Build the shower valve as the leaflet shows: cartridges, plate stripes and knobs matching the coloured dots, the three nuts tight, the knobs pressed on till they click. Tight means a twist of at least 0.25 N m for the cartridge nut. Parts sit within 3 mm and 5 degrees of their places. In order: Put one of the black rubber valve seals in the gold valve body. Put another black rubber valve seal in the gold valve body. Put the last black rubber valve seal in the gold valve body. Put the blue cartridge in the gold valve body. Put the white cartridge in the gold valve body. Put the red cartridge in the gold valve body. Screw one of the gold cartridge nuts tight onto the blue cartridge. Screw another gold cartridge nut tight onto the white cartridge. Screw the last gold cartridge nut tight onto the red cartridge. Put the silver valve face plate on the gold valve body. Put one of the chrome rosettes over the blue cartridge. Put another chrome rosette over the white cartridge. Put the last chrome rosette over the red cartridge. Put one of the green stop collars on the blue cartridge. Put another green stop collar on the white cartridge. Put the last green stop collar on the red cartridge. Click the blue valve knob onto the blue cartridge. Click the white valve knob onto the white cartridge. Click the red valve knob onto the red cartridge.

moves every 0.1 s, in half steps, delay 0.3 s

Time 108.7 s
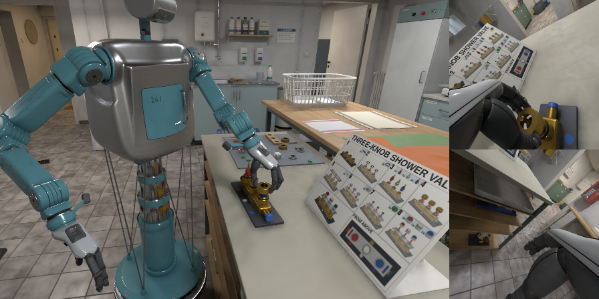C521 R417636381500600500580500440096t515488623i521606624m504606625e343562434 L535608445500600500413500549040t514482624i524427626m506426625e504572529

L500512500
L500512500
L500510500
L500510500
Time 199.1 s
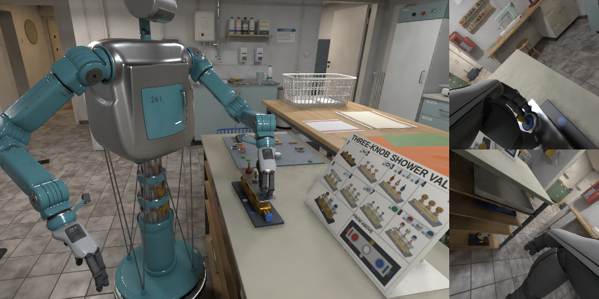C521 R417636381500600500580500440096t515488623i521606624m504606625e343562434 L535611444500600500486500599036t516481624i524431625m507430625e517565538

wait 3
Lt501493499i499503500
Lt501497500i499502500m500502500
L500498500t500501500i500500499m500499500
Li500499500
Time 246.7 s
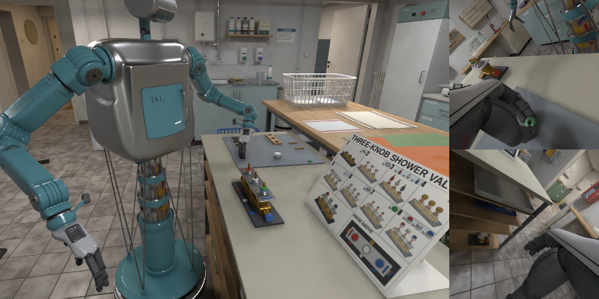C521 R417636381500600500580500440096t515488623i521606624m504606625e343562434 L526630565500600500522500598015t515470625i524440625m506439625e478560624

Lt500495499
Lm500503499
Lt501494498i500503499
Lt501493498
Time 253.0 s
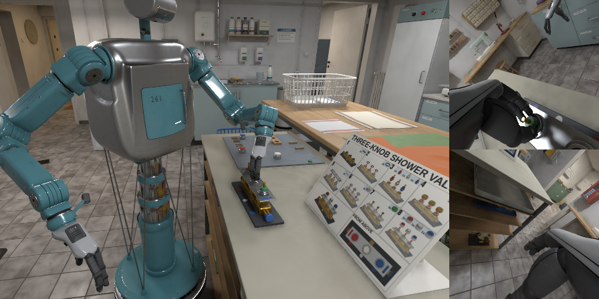C521 R417636381500600500580500440096t515488623i521606624m504606625e343562434 L530607464500600500521500598017t515470624i524438626m506438625e515572553

L523480526500490502500m501497500
L542494549500480500500
L559500566500474500500
L570504578500470500500
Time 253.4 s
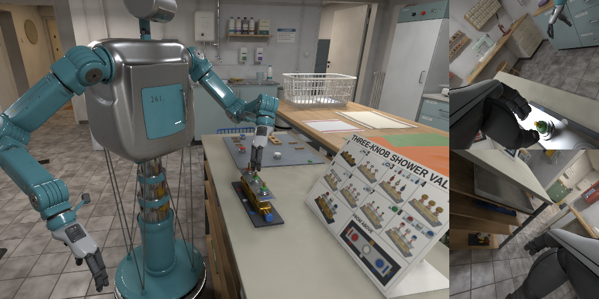C521 R417636381500600500580500440096t515488623i521606624m504606625e343562434 L531597465500600500520500598032t515477624i524430626m506430625e518570553

L573504584502466500500
L573506586502466500500
L575508585500466500500e493496562
L575510585500466500500e492496556
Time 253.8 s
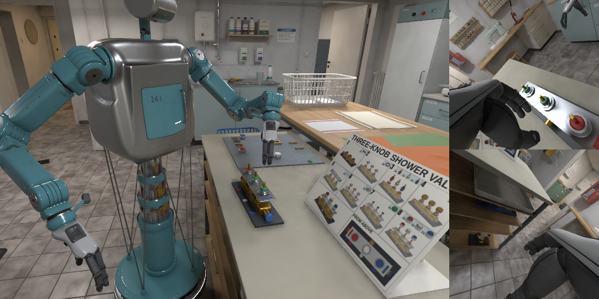C521 R417636381500600500580500440096t515488623i521606624m504606625e343562434 L543597478500600499503501600034t515478624i524429626m507429625e519570564

L575510585500466500500e494492552
L576512587502466500500e495490550
L573512586502466500500e494490544
L573514586502466500500
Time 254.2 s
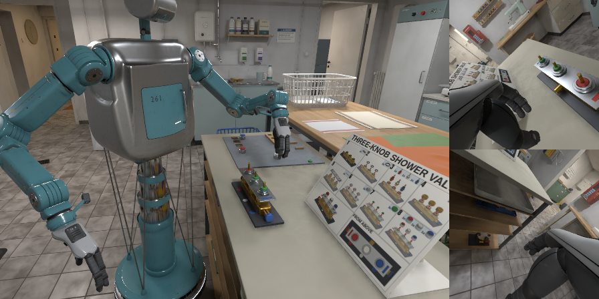C521 R417636381500600500580500440096t515488623i521606624m504606625e343562434 L558598496500600499478500598034t515478624i524429626m507429625e518569578

L575516585500468498500
L575520584500468500500
L573520584502466500500
L573524584502466500500
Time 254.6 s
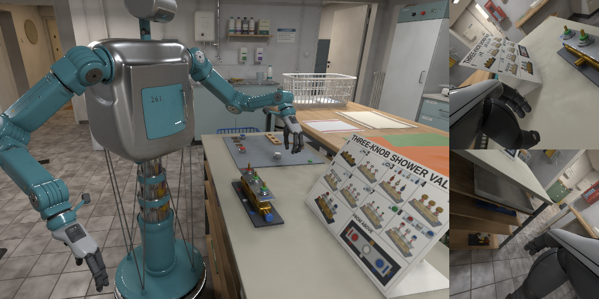C521 R417636381500600500580500440096t515488623i521606624m504606625e343562434 L574601515499600500454500589034t515478624i524429626m507429625e517567587

L573528584502468498500
L571534582500468498500
L567540577500468498500
L557548565502474500500
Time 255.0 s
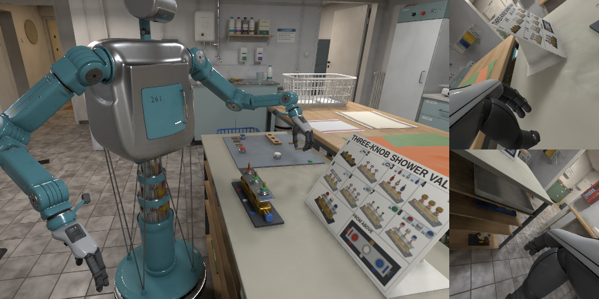C521 R417636381500600500580500440096t515488623i521606624m504606625e343562434 L590605533499600500434499575034t515478624i524429626m507429625e517564592

L546554550502480500500
L526550528502488498500
L510536508
L502520500
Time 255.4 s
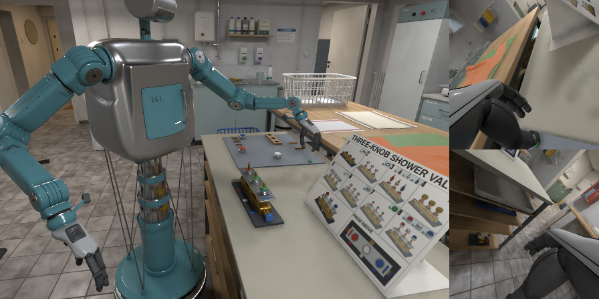C521 R417636381500600500580500440096t515488623i521606624m504606625e343562434 L602612548499600499421500561034t515478624i524429626m507429625e519563590

L500506498500500500500
hold
L500500500
hold
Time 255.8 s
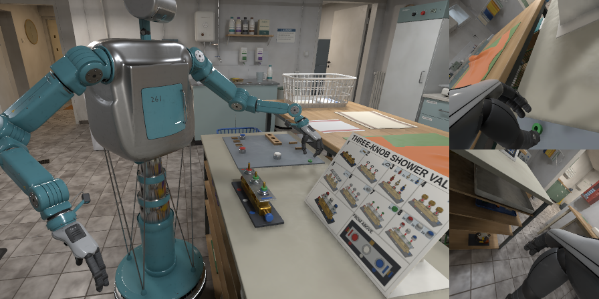C521 R417636381500600500580500440096t515488623i521606624m504606625e343562434 L607621553500600500416500555034t515478624i524429626m507429625e520564587

hold
L502508500
L502516502
L507528505
L509536506
L507534505
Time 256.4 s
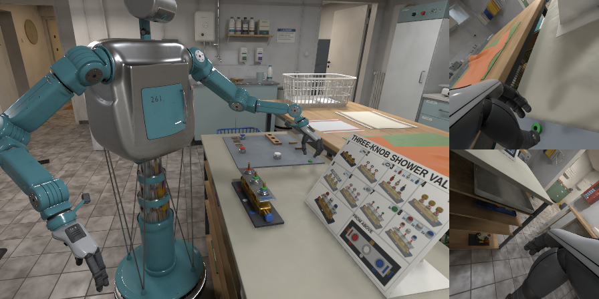C521 R417636381500600500580500440096t515488623i521606624m504606625e343562434 L607622553500600500416500555034t515478624i524429626m507429625e520564586

L502522502500500498500
L500510502
L500504500
hold
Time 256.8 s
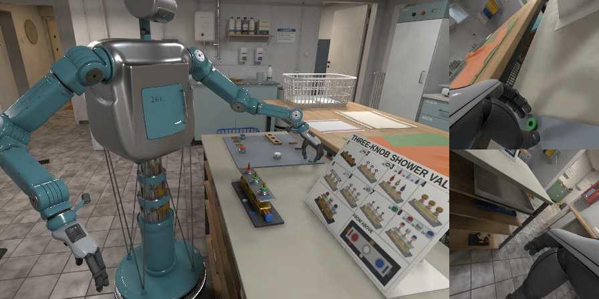C521 R417636381500600500580500440096t515488623i521606624m504606625e343562434 L609629554499600500416500555034t515478624i524429626m507429625e522563582

hold
Lt500497500i500504500m500503500
Lt500494500i500506500m500505500
Li500506500m500505500
Lt500494500i500506500m500505500
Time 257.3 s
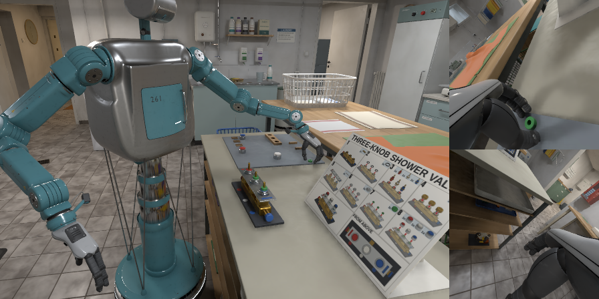C521 R417636381500600500580500440096t515488623i521606624m504606625e343562434 L609630554500600500416500555034t515478624i524429626m507429625e522564581

Lt500494500i500501500m500505500
Lt500494500i500500499m500505500
Lt500493499m500505500
L500502500t500492499m500505500
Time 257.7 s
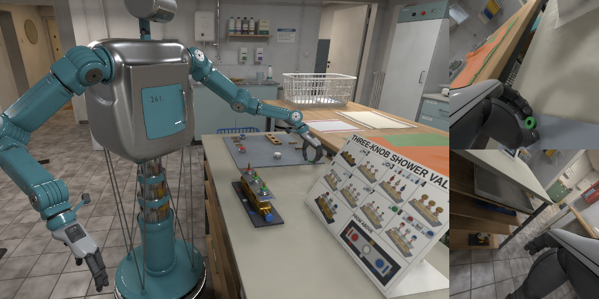C521 R417636381500600500580500440096t515488623i521606624m504606625e343562434 L609630554500600500416500555026t515475625i524434626m507434625e522563581

Lm500505500
Lt500494500m500506500
Lt500497499m500501499
Lt501494498i499502500m499503498
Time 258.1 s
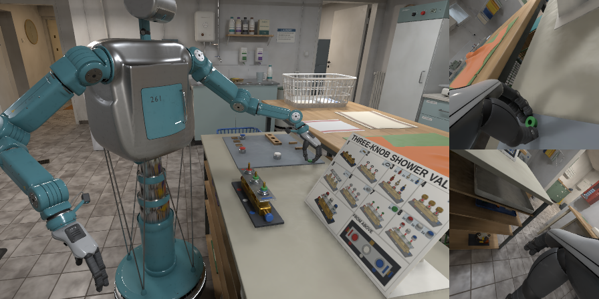C521 R417636381500600500580500440096t515488623i521606624m504606625e343562434 L609630554500600500416500555019t515471625i524435625m507440625e522564581

hold
Li500502500
Lt500496499m500503499
hold
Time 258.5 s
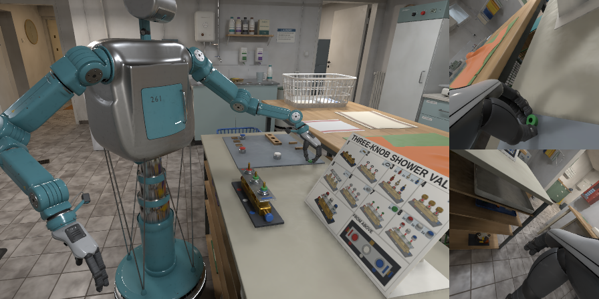C521 R417636381500600500580500440096t515488623i521606624m504606625e343562434 L609630554500600500416500555015t515468625i524434625m507442626e522564581

hold
L500488500
L498474498
L493450493
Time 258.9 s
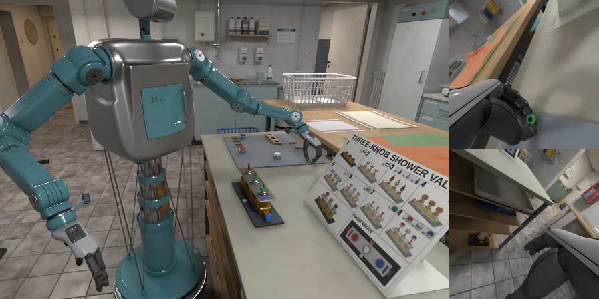C521 R417636381500600500580500440096t515488623i521606624m504606625e343562434 L609630554500600500416500555013t515467624i524436625m506443626e522564581

L478434482t499496499
L456432463500504500500
L437438449500506502500t499495498i499502499m500504498
L427448438500506502500t500494498
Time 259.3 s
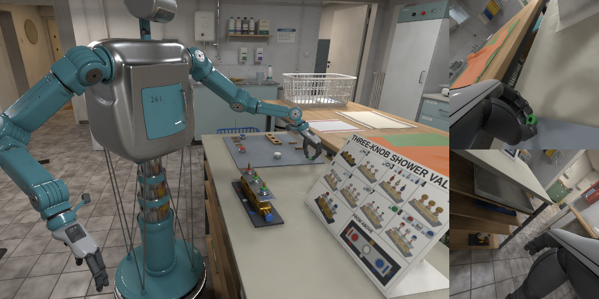C521 R417636381500600500580500440096t515488623i521606624m504606625e343562434 L608624554500600500416500555013t515467624i524436625m506442626e521564585

L422458433498506502500
L419466430498506500500i500502500
L419470430498506500500t500494499
L417474428500506502500
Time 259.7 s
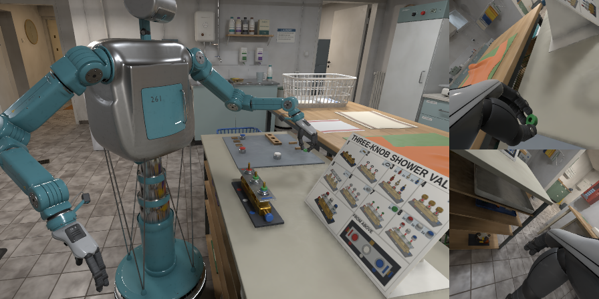C521 R417636381500600500580500440096t515488623i521606624m504606625e343562434 L596611544501600501418500557012t515467624i523436625m506443625e515565594

L417478428500506502500
L417480428500506502500
L417482428500506502500
L417484428500508500500
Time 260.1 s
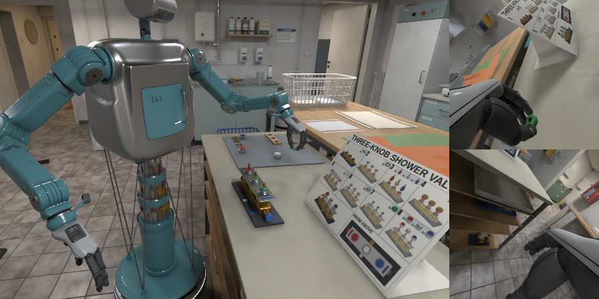C521 R417636381500600500580500440096t515488623i521606624m504606625e343562434 L582605531501600500420501560012t515467624i524436625m506443625e510569595

L417486428498508500500
L417486428498506502500
L417488428500506502500
L417490428500506500500
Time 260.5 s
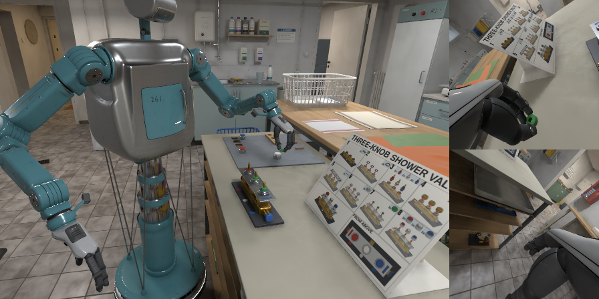C521 R417636381500600500580500440096t515488623i521606624m504606625e343562434 L562600514501600501423500564012t515467624i524436625m506443625e508574589

L417490428500506500500
L420492432500506502500
L427494437500506502500
L444498452500506500500
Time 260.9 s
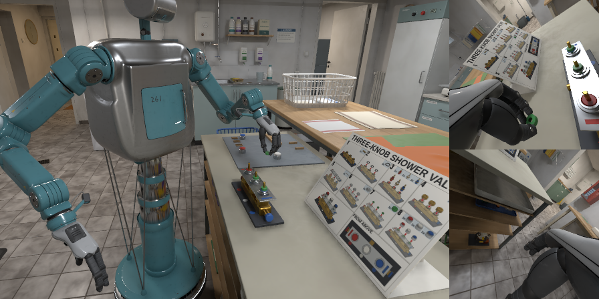C521 R417636381500600500580500440096t515488623i521606624m504606625e343562434 L544598498500600500426500567012t515467624i524436625m506443625e506579578

L461502467
L479510484
L493514495t500496499m500503499
L500512500
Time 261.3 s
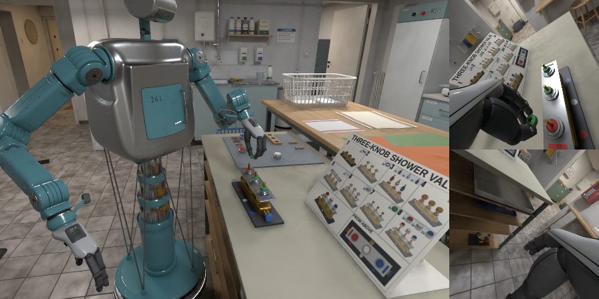C521 R417636381500600500580500440096t515488623i521606624m504606625e343562434 L529596485500600500429500570012t515467624i524436625m506443625e503582566

hold
hold
hold
L498500502
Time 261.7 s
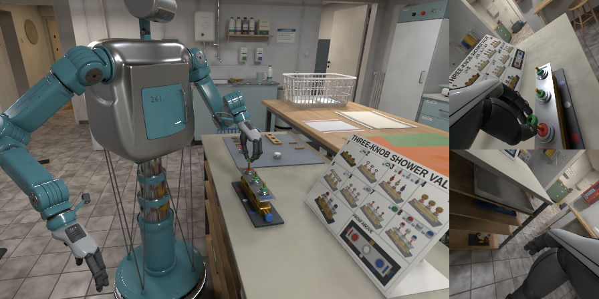C521 R417636381500600500580500440096t515488623i521606624m504606625e343562434 L526598483500600500429500571012t515467624i524436625m506443625e501583565

L497500507
L496502509
L497506507
L500510502
L500512500
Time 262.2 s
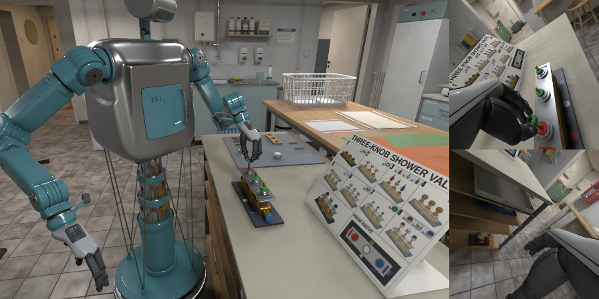C521 R417636381500600500580500440096t515488623i521606624m504606625e343562434 L526599484500600500429500571013t515467624i524436625m507443626e501583566

L500514500
L500512500
L500514500
L500514500
